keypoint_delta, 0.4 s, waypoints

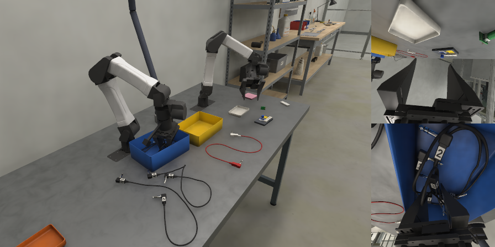R -99 586 840, 8 98 17, -94 1 35, 34. L 371 541 1276, -5 62 -78, 100 3 -4, 75. Camera 1474, -1 48 88, 100 1 0

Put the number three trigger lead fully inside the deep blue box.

R501500500493500503508500497 L500500500
